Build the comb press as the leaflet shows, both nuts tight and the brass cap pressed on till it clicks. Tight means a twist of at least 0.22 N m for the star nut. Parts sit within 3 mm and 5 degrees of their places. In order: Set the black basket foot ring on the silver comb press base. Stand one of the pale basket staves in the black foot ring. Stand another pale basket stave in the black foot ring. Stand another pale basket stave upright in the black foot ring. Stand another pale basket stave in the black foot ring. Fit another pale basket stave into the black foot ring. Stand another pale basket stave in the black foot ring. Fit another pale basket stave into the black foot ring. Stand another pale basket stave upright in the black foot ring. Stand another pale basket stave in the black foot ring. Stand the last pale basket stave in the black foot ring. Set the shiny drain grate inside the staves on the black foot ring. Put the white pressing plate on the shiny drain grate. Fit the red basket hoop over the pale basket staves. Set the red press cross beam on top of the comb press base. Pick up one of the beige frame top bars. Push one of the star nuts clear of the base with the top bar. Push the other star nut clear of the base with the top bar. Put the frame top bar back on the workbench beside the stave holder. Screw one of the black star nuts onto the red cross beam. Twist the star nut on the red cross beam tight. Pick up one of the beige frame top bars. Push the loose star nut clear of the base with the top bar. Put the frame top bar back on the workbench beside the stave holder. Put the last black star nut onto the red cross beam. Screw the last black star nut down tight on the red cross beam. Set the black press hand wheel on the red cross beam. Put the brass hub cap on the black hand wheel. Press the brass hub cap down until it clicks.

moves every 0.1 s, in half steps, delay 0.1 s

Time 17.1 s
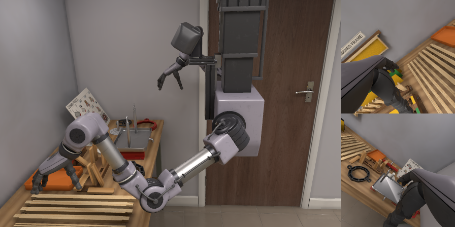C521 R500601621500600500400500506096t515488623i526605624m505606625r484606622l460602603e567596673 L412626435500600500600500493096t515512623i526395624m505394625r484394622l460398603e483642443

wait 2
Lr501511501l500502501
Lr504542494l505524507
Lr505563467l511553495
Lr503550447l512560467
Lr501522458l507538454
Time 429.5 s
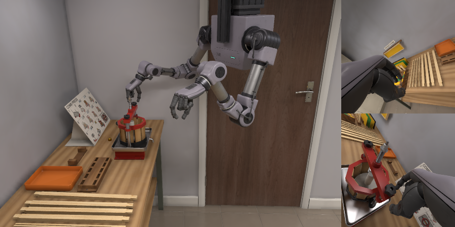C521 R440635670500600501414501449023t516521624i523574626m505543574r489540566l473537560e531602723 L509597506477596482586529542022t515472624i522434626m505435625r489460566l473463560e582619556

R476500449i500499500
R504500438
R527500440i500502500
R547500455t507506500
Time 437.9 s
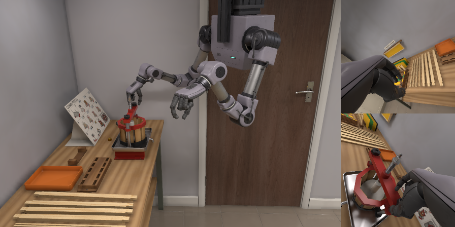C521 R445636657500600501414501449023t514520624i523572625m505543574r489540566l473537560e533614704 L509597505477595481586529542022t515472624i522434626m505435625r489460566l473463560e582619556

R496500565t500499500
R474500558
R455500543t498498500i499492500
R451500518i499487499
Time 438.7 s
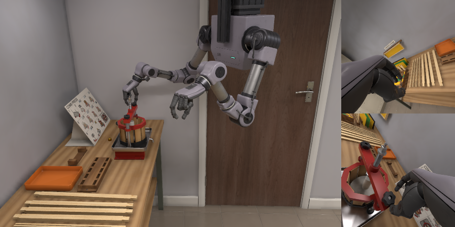C521 R438636664500600501414501449025t513518624i523571625m505543574r489540566l473537560e528608713 L509597505477595481586529542022t515472624i522434626m505435625r489460566l473463560e582619556

R522500497t502503500i500501500
Rt502503500
Rt501501500
hold
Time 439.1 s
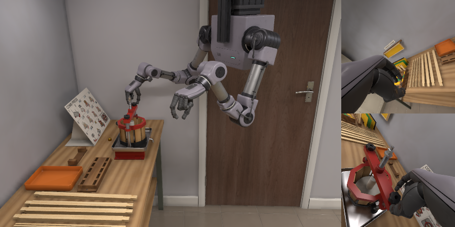C521 R441636663500600501414501449023t515520624i523573625m505543574r489540566l473537560e531609712 L509597505477595481586529542022t515472624i522434626m505435625r489460566l473463560e582619556

Ri500499500
R500500500i500496500
hold
Ri500496500
Ri500496500
Ri500496500
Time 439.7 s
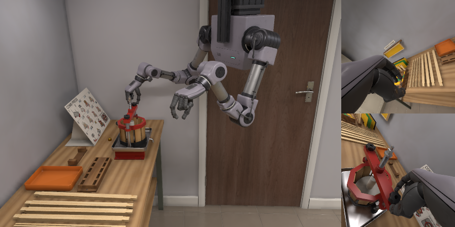C521 R441636663500600501414501449020t515520624i522568626m505543574r489540566l473537560e531609712 L509597505477595481586529542022t515472624i522434626m505435625r489460566l473463560e582619556

Rt500506499i500496499
Rt501515497i499487496m500500497r500500497l500500498
R502500501500502500500t501515497l500500497
R500500503500512500500i499487496m500500497r500500497
R499500502500522500500t501515497i499485496m500500497r500500497l500500497
R499500502500526500500t502516497i499483495m500500497
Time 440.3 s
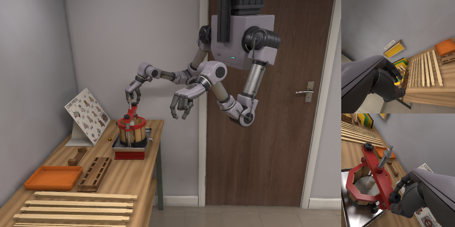C521 R441636663500600501411501454017t514523624i522566625m505543571r489540563l473537557e531610711 L509597505477595481586529542022t515472624i522434626m505435625r489460566l473463560e582619556

R500500503500528500500t503517496m500500497r500500497l500500498
R500500503500530500500t504518496i499483494m500500497r500501497l500500498
R502500501500528500500t504513497i499487496m500500497l500501498
R503500500502528501500m500500497r500501497l500501498
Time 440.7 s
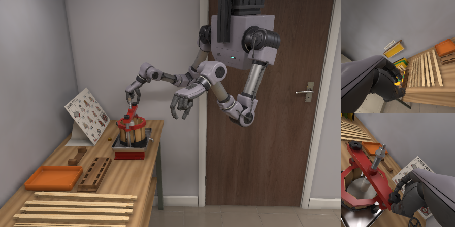C521 R441636663500600500404501471016t513524624i522566625m505543567r489540559l473537554e533614705 L509597505477595481586529542022t515472624i522434626m505435625r489460566l473463560e582619556

R502500501503530500500t506516497i499484495m500500497r500501498l500501498
R500500500501528498500t505519495i498481493m500501498
R500500500500528500500t506521494i498478491m500501498r500501499l500501499
R502500501500530500500t507524493i498476490m500501499r500501499
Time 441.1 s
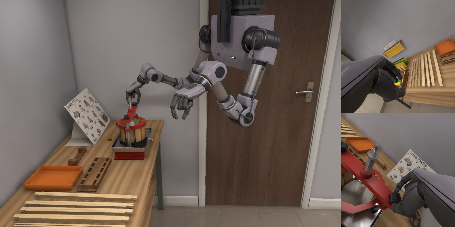C521 R442636663501600501400501491015t512525624i522565625m505544564r488542557l473538552e535617696 L509597505477595481586529542022t515472624i522434626m505435625r489460566l473463560e582619556

R502500501500530500500t509527491i498473488l500501499
R502500501501530498500t510528490i498472487l500501499
R502500501503528500500
R502500501502522501500i498473488l500501500
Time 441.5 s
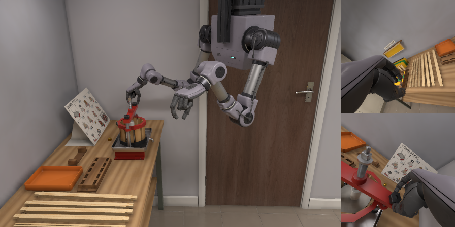C521 R442636663501600500401501512014t511526623i522565625m505545563r488543556l472540551e535620688 L509597505477595481586529542022t515472624i522434626m505435625r489460566l473463560e582619556

R502500501500516500500
R502500501501512498500
R502500501501510498500t513527491i498472488
R502500501500510500500
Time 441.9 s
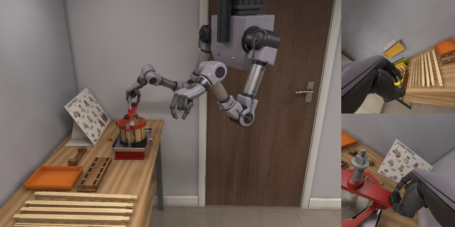C521 R442636663501600500403501524014t510526623i522565625m505545563r488543556l472540551e536620683 L509597505477595481586529542022t515472624i522434626m505435625r489460566l473463560e582619556

R502500501500510500500
R502500501500512500500
R502500501500512500500t514528490
R502500501501512498500
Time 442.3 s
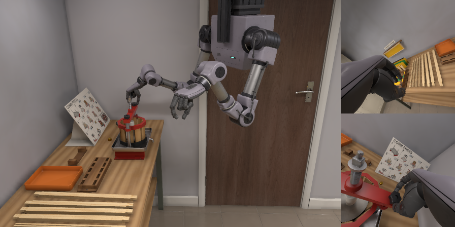C521 R442636663500600500404500530014t510526623i522565625m505545563r488543556l472540551e535621681 L509597505477595481586529542022t515472624i522434626m505435625r489460566l473463560e582619556

R502500501501512498500
R502500501500512500500
R503500500500512500500t515528490i498472487
R503500500500512500500
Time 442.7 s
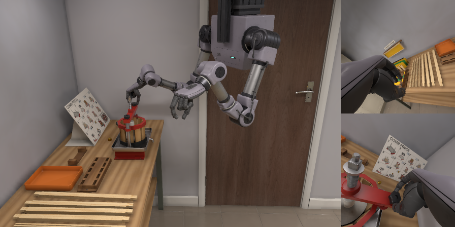C521 R442636663500600500407500537014t510526623i522565625m505545563r488543556l472540551e535621679 L509597505477595481586529542022t515472624i522434626m505435625r489460566l473463560e582619556

R501500498500510500500
R500500500500512500500
R502500501500512497500t516528490i498471487
R502500501501512498500
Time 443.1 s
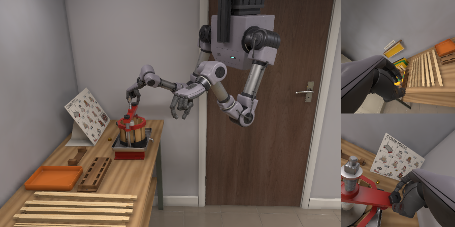C521 R442636663500600500410500543014t511526623i522565625m505545563r488543556l472540551e535621677 L509597505477595481586529542022t515472624i522434626m505435625r489460566l473463560e582619556

R503500500500512500500
R501500498500512500500
R501500498500512500500
R501500498500512500500
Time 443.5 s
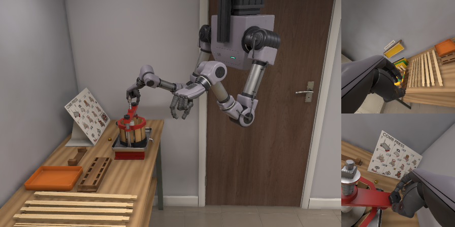C521 R442636663501600501413500549015t512525624i522565625m505545563r488543556l472540551e534621675 L509597505477595481586529542022t515472624i522434626m505435625r489460566l473463560e582619556

R500500500500496500500
Rt516529489
hold
hold
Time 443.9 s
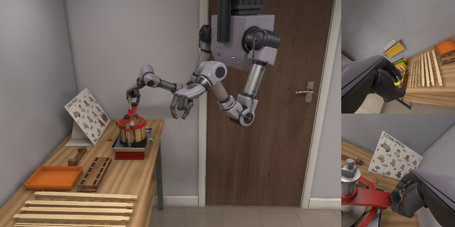C521 R442636663501600501412500547015t513525624i522565625m505545563r488543556l472540551e534621675 L509597505477596482586529542022t515472624i522434626m505435625r489460566l473463560e582619556

hold
Rt508515496i498484495
R500498500t499500500i500499500
Rt500499500i500501500
hold
Rt501500500i500500499
Rt501499500i500500499
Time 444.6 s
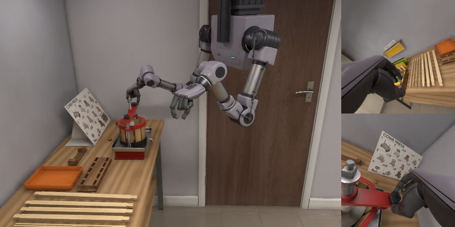C521 R442636663501600501412500548019t512523624i522568626m505545563r488543556l472540551e534621675 L509597505477595481586529542022t515472624i522434626m505435625r489460566l473463560e582619556

Rt501495500i500504500m500500501
R500498500t502492500i501509501m500499505r500498505l500499504
R500488500i501510500m500500506r500499505
R500478500t501497500i500505500m500500506r500500506l500499504
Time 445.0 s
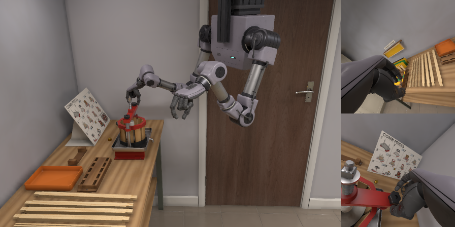C521 R442636663501600501412500548025t514518624i523572625m505544564r488542557l472540552e534621675 L509597505477595481586529542022t515472624i522434626m505435625r489460566l473463560e582619556

R500472500m500500506r500499505l500499504
R500476500m500499505r500499505l500499504
R500486500r500499503l500499503
R500494500l500499502
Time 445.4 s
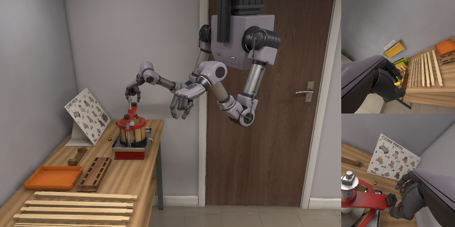C521 R442630663501600500412500548030t514515624i523577625m505544573r489540565l473538558e532620674 L509597505477595481586529542022t515472624i522434626m505435625r489460566l473463560e582619556

hold
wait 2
Rt500497501i500504501m500500505
Rt500489502i501513502m500501521
Rt501480501i502522500m500522542
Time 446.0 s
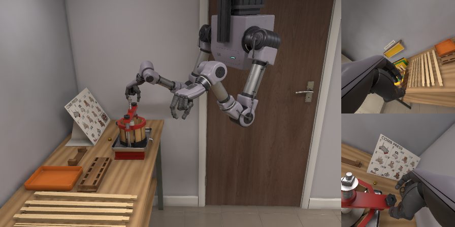C521 R442630663501600501412500548033t514513625i523580626m505543577r489540565l473538559e532620674 L509597505477595481586529542022t515472624i522434626m505435625r489460566l473463560e582619556

Rt501478498i502522498m500555544
Rt501484497i501512498m500554528
Ri501507498m500540508
Rm500518500
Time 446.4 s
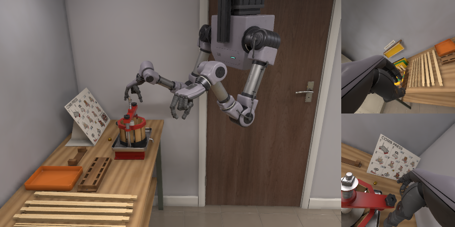C521 R442630663501600501412500548089t515492624i526603625m505589626r489540565l473538559e532620674 L509597505477595481586529542022t515472624i522434626m505435625r489460566l473463560e582619556

hold
hold
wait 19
R503510510500502500500t500506501i500495501m500498499
R505522524501506498500t500510501i499492501m500495499
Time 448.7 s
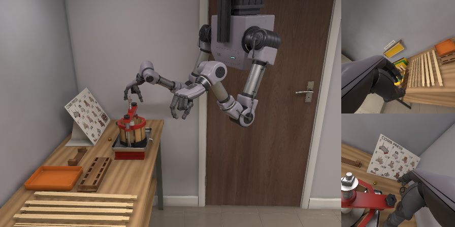C521 R442630663501600501412500548096t515488623i526606624m505607626r489540565l473538559e532620674 L509597505477595481586529542022t515472624i522434626m505435625r489460566l473463560e582619556

R509538544503510500500t500512501i499490501m500492500
R507552560503512500500t500511500i499490500m500490500
R507560570503512500500t499510500i499490500m500489500
R501562576503512500500t499511500i499490500m500489500
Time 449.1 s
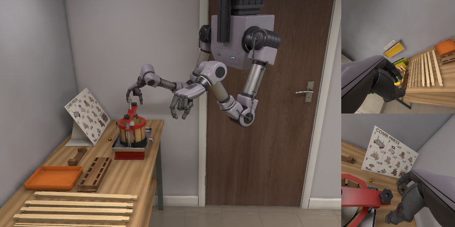C521 R443637671501600502416500554080t516501624i525594626m505598625r489540565l473538559e535620683 L509597505477596482586529542022t515472624i522434626m505435625r489460566l473463560e582619556

R500558573500510500500t500511500i499490500m500489500
R500554570500508500500t500511500i499489500m500489500
R502542557500508500500t500511500i499489500m500489500
R501526536499506502500t500509500i499489500m500489500
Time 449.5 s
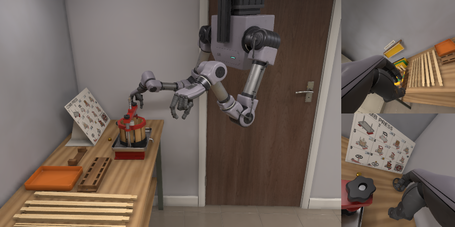C521 R444650687502600502420500560053t515514624i524581625m505584625r489540565l473538559e539617699 L509597505477596482586529542022t515472624i522434626m505435625r489460566l473463560e582619556

R500514517t500502500i500495500m500490500
Rt500502500i500497500m500495500
Rt500500499i500498500m500501500
Rt501507499i500495499m500499499r500500499l500500499
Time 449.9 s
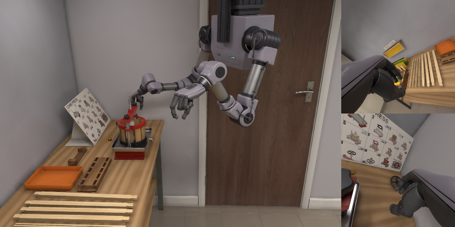C521 R444653692501600502421500562036t515521624i523572626m505572625r489540565l473538559e540616704 L509597505477596481586529542022t515472624i522434626m505435625r489460566l473463560e582619556

Rt500501500i500499500m500498500r500500501l500500501 B501500500
Rt500503500i500498500r500499500l500500499 B508498500
Rt499498501i500502501m500501501r500500501l500500501 B522495500
Ri500502500m500500501 B537492500
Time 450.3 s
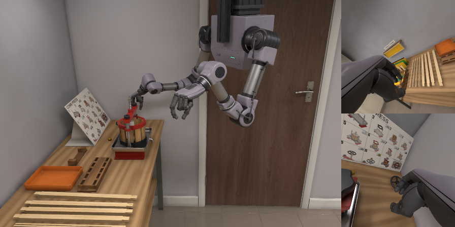C521 R443654692501600502421500562030t515524624i522569625m505571625r489540566l473538559e539616703 L508597505477596481586529542022t515472624i522434626m505435625r489460566l473463560e581619556

B549490501
Rm500499500 B555489501
B556488501
B553489500
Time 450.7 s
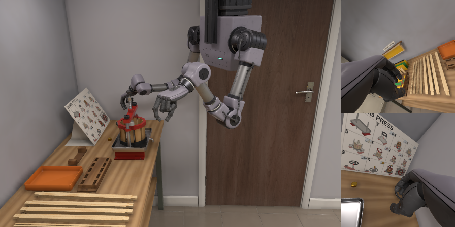C521 R424653687501600502421500562033t515523625i523571625m505571626r489540566l473538560e520616699 L490597500477595481586529542022t515472624i522434626m505435625r489460566l473463560e563619551

B544491500
B530494500
B514497501
hold
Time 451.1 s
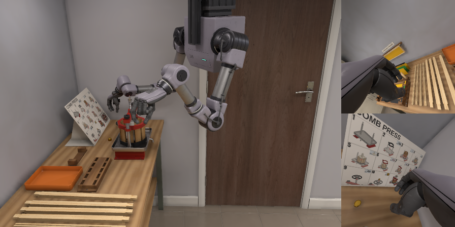C521 R407653682501600502421500562033t515523625i523571625m505571626r489540566l473538560e502616694 L472597496477595481586529542022t515472624i522434626m505435625r489460566l473463560e544619546

hold
hold
hold
hold
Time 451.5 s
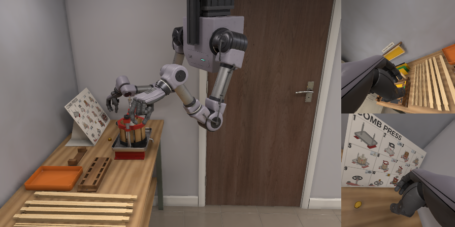C521 R405653681501600502421500562033t515523625i523571625m505571626r489540566l473538560e501616694 L471597495477596481586529542022t515472624i522434626m505435625r489460566l473463560e544619546

R502508511498502499500
R504518528
R509532552496504495500
R511542568495506494500
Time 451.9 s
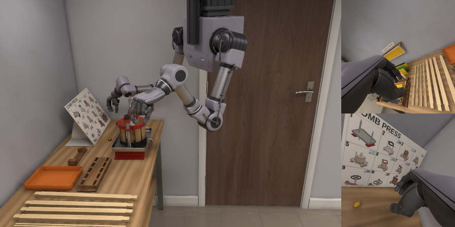C521 R406655684502600501422501562033t515523625i523571625m505571626r489540566l473538560e501615696 L471597495477595481586529542022t515472624i522434626m505435625r489460566l473463560e544619546

R513548575494510495500
R517554578495510496500
R520556573498510499500
R524560571500510503500
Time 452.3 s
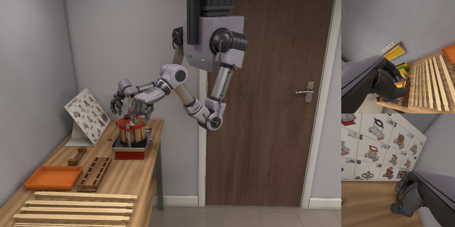C521 R408664697506600497425506566033t515523625i523571625m505571626r489540566l473538560e503608709 L471597495477596481586529542022t515472624i522434626m505435625r489460566l473463560e543619546

R529566567502512504500
R530564563504512505500
R530564560505510506500
R528560556504510505500
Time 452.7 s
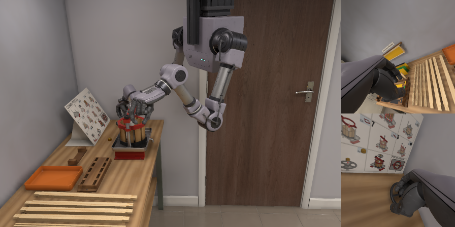C521 R414678713503600498431504572033t515523625i523571625m505571626r489540566l473538560e507606713 L471597495477596481586529542022t515472624i522434626m505435625r489460566l473463560e543619546

R522548544502508504500
R515530529502504504500
R509514514
hold
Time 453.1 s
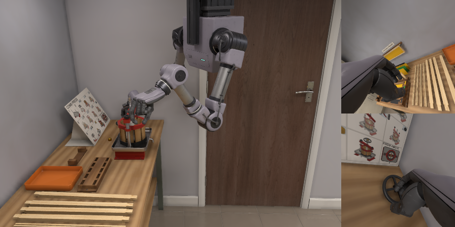C521 R418688722501600499435501576033t515523625i523571625m505571626r489540566l473538560e510607712 L471597495477595481586529542022t515472624i522434626m505435625r489460566l473463560e543619546

hold
R498506499t500503500i500498500m500498500
R498514499t500506500i500495500m500494500
R498524499t500506500
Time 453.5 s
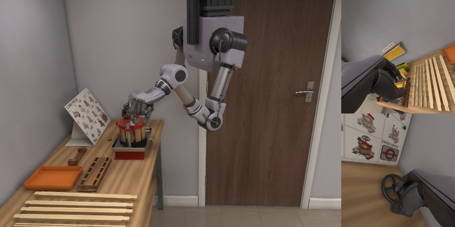C521 R419689723500600500435500576033t515523625i523571625m505570626r489540566l473538560e510608712 L471597495477595481586529542022t515472624i522434626m505435625r489460566l473463560e543619546

R498528499t500506500i500495500m500494500
R498526499t500505500i500495500m500494500
R498518499t500505500i500495500m500494500
R500510500t500505500i500495500m500494500
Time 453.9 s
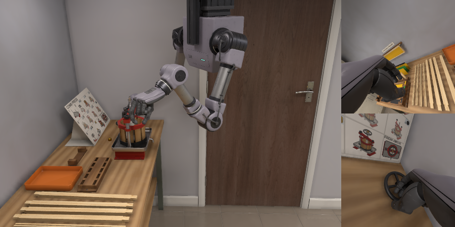C521 R419694723500600500435500576019t515530625i522565625m505564626r489540566l473538560e509610708 L471597495477595481586529542022t515472624i522434626m505435625r489460566l473463560e543619546

Rt500505500i500495500m500494500
R502502501t501507500i499495500m500494500
Rt501508499i499494500m500500499
Rt501503499i499494500
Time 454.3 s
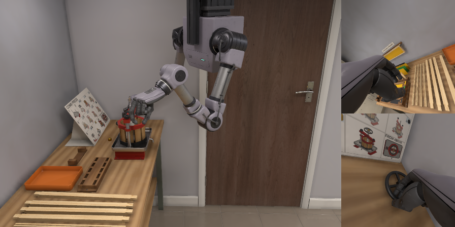C521 R418695723500600499435500576009t514534625i521559626m505557626r489540566l473538560e509611707 L471597495477595481586529542022t515472624i522434626m505435625r489460566l473463560e543619546

Rt501507498i500498499m500496498
Rt502518495i499493497m500490497r500500498l500500498
Rt503530488i499488494m500486494r500500497
Rt505537483i499484493m500484492r500500497l500500497
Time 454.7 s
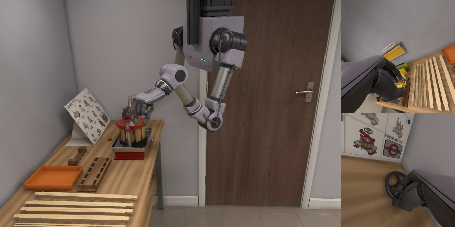C521 R418695723500600499435500576006t514535625i521556626m505555625r489540566l473538560e509611707 L471597495477596481586529542022t515472624i522434626m505435625r489460566l473463560e543619546

R502500501r500500497
R500492503t505535484m500484491r500500497l500500498
R499478502500498500500r500500497l500500498
R496460492500490497500m500483491r500500497l500500498
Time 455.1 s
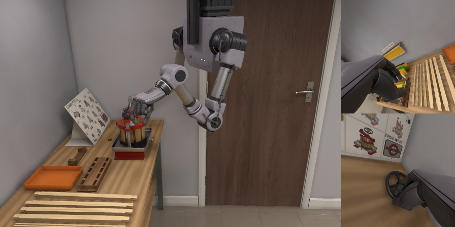C521 R419695723500600499435500576004t514537625i521556625m505555626r489540562l473538557e509610707 L471597495477595481586529542022t515472624i522434626m505435625r489460566l473463560e543619546

R493448480498482493500
R489444464497470490500t505533484i499483492r500501497l500501498
R488444453495458486500
R485448446494450485500
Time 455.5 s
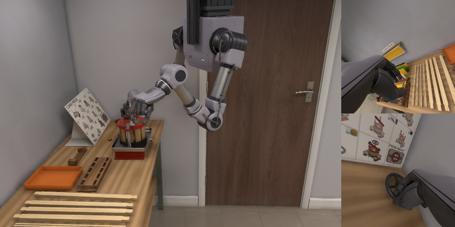C521 R417685719504600498426504567004t514538625i521557626m505556626r488541558l473538554e510606714 L471597495477596481586529542022t515472624i522434626m505435625r489460566l473463560e543619546

R485448444494448485500t505532485m500481489r500501499l500501498
R486446442495446486500
R488446443495446486500
R488448446495448486500
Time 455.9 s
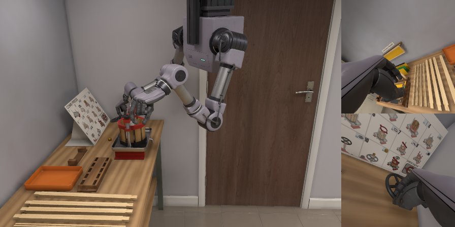C521 R415675707515599498408515535004t514538625i521557626m505557627r488542556l472539552e507599721 L471597495477595481586529542022t515472624i522434626m505435625r489460566l473463560e543619546

R488446443494448488500
R491446443494446488500
R493444442493446490500
R495444441493446490500
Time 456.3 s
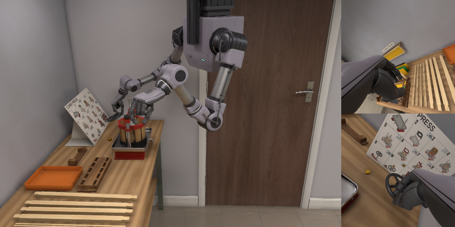C521 R414664695524597503403524498004t514538625i521557626m505557627r488542556l472539552e500594725 L471597495477595481586529542022t515472624i522434626m505435625r489460566l473463560e543619546

R495444444493448492500
R497444445490448493500
R498440446489446494500m500480488r500501499l500501499
R500440447489446494500
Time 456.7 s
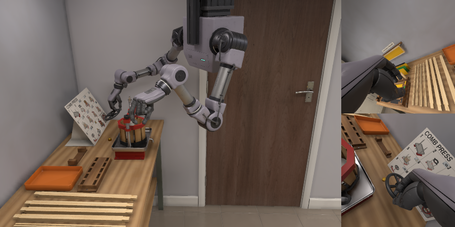C521 R413652684528596509413529460004t514538625i521557626m505556627r488542556l472539552e493589727 L471597495477595481586529542022t515472624i522434626m505435625r489460566l473463560e543619546

R501438448488446496500
R502440451485448496500
R504438455484448498500
R507436455482448497500
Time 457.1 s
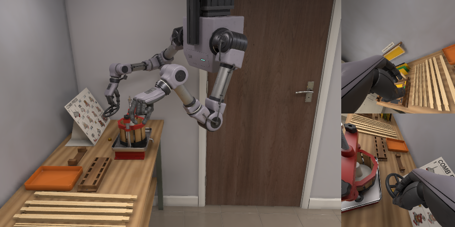C521 R414640673527596512436527428004t514538625i521557626m505556627r488543555l472540551e486585726 L471597495477595481586529542022t515472624i522434626m505435625r489460566l473463560e543619546

R507436458481450498500
R507438460478452499500t505531486
R511436463477450500500
R514440465474452501500
